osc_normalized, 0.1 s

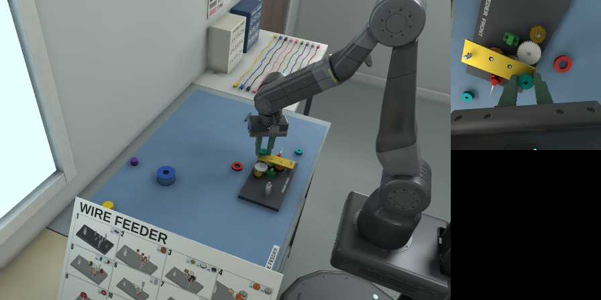R 455 -68 925, 1 0 -100, 87 50 1, 25. Base. Camera 253 843 1688, 26 -72 -64, -92 -39 7

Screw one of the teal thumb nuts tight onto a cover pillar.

[0.000, 0.000, 0.000, -0.002, 0.003, -0.340, 0.64, 0.000, 0.000, 0.000]
